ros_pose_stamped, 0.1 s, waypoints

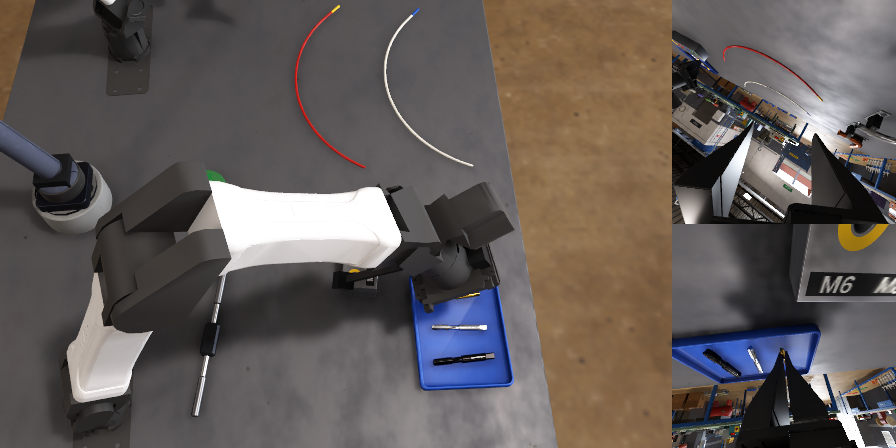R 505 -201 23, 46 2 -89, -6 100 -1, 4. L 303 351 124, 70 -45 -55, 29 89 -36, 75. Camera 341 -490 828, 4 45 -89, 100 -9 0
right_pose: {position: {x: 0.5052, y: -0.2010, z: 0.0234}, orientation: {x: -0.031, y: 0.970, z: 0.003, w: 0.240}}
right_gripper: {position: 0.0041}
left_pose: {position: {x: 0.3035, y: 0.3511, z: 0.1242}, orientation: {x: 0.055, y: 0.879, z: -0.231, w: 0.414}}
left_gripper: {position: 0.0750}

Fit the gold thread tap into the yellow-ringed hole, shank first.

right_pose: {position: {x: 0.5002, y: -0.1971, z: 0.0412}, orientation: {x: -0.064, y: 0.973, z: -0.011, w: 0.222}}
right_gripper: {position: 0.0000}
